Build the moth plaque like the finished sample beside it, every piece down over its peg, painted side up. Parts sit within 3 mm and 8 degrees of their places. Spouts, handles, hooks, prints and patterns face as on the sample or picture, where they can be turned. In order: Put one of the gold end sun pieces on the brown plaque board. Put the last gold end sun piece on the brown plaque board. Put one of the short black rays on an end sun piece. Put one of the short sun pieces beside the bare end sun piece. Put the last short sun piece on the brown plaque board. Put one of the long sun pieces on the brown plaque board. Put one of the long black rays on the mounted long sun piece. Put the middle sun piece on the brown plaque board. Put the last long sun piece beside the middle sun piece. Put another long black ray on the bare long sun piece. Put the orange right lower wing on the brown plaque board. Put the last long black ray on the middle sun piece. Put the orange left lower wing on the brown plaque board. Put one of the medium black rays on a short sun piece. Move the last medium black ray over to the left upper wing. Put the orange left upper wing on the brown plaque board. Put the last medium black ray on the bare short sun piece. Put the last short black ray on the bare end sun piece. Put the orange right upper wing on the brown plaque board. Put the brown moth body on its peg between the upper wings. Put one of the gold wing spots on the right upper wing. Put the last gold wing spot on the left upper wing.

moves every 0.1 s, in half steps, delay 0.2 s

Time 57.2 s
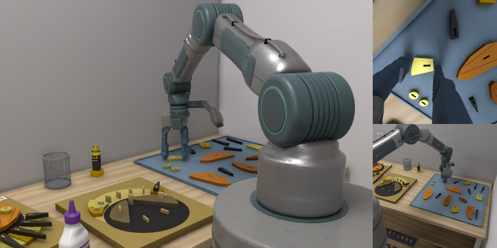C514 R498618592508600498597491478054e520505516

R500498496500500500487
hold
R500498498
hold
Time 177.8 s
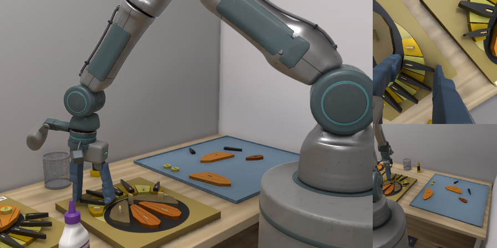C514 R435611493489599503403489519070e503474474

R534472539500502500505
R548482560
R560490579500504500500
R571496590500504500500
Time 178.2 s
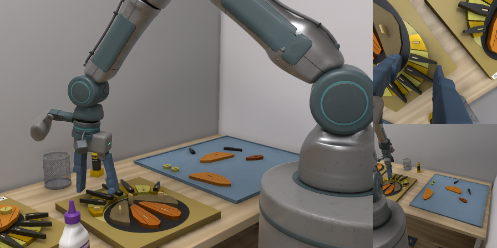C514 R439605498489599503403489520070e508470477

R575496595500504500500
R575496595502504500500
R575498595502504500500
R575498595
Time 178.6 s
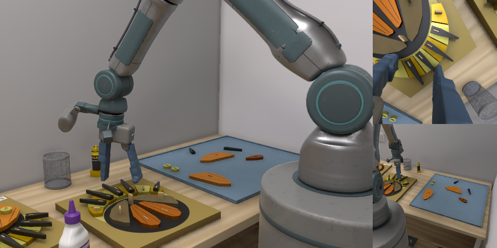C514 R453605516489599503403488522075e515467487

R575496597500504500500
R573496596
R575496595502504500500
R575498595502504498500
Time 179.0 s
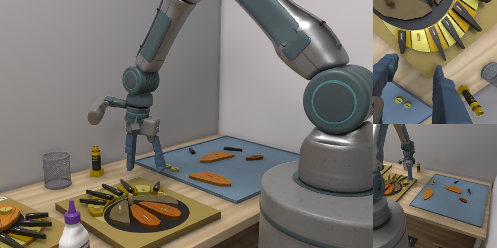C514 R469605538488599503404488525075e523466498

R575496595502506498500
R575498595
R575498595502504500500
R575498595500504500500
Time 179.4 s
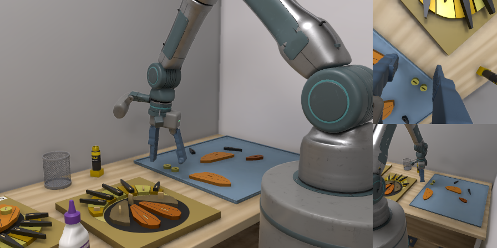C514 R482605554489599503405488527075e531468508

R575496595502504500496
R575496595502504500500
R575498593502504500500
R575498593
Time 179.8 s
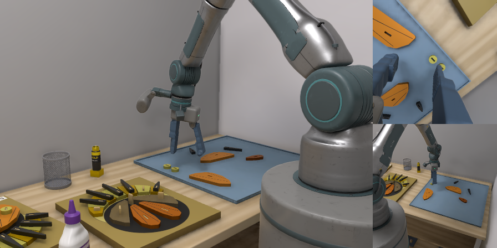C514 R496605574489599504405488530075e539471518

R573496596502504500500
R573498596
R573502594502504498500
R573508594500504498500
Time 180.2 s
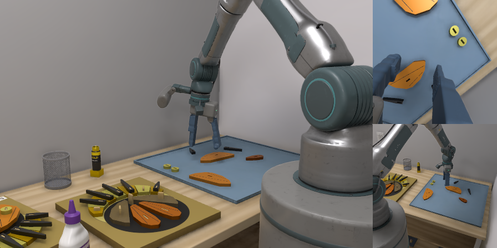C514 R511605593488599504406488532071e548476527

R573516592500506500500
R573526590
R564530580502504500500
R552530567
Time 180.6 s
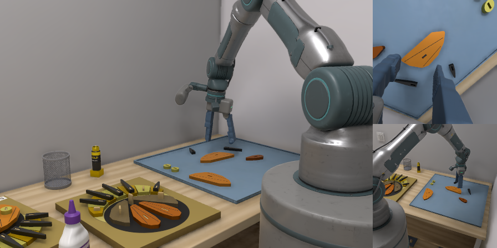C514 R525607612489599503407488535071e555487538

R534524547
R520516524
R507508507
hold
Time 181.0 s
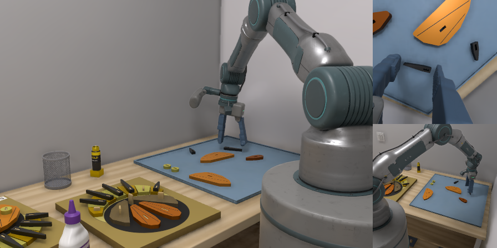C514 R535614625489599504407488536071e559497544

hold
hold
hold
R500500498500502500500
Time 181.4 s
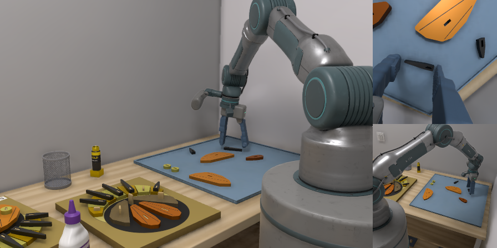C514 R535615625489599504407488536071e559498544

R500506500
R500512500500502500500
R500514498
R500512496
R500508496
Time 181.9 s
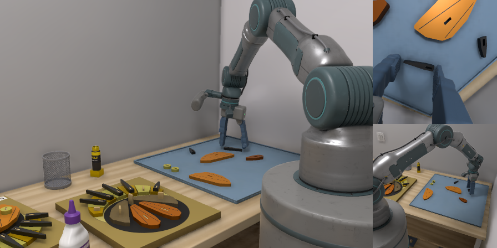C514 R536617626489599504408488537071e559500545

R500504496
R500500496500500500489
hold
hold
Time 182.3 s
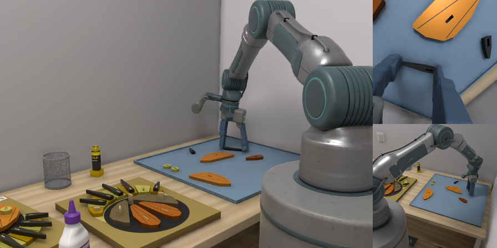C514 R536619626489599504408488537071e559501545

hold
hold
hold
R495492494502498500492
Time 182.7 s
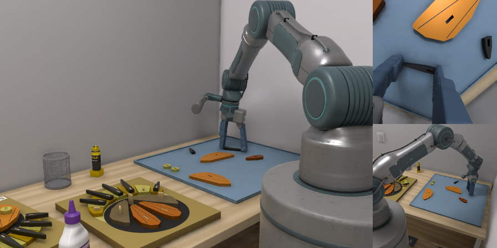C514 R536619626489599504408488537067e559501545

R493484487502494500500
R481474468500486498500
R469468447500476498500
R453462422500462500500
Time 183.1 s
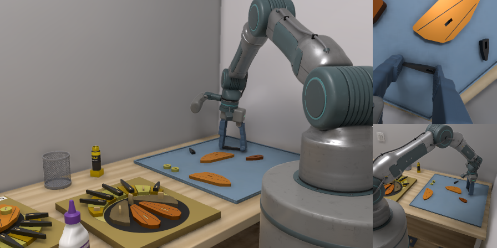C514 R534616623489599504406488533067e558497544

R443458403500452500500
R438458393498448500500
R436464389498446500500
R438476389498446500500
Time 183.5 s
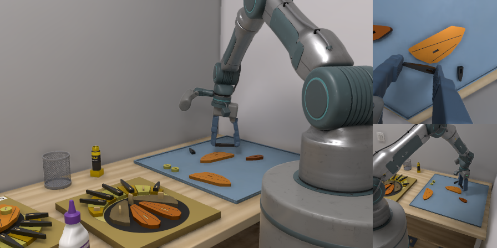C514 R524609606489599502401489503067e553484535

R440484389498444498500
R442492389498446498500
R442496389498446500500
R443498389498446500500
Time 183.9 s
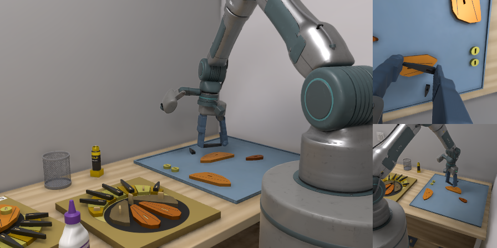C514 R511606584490599497407489466067e546474524

R444498391498444500500
R446498393498446500500
R448498394498446500500
R450498394498446500500
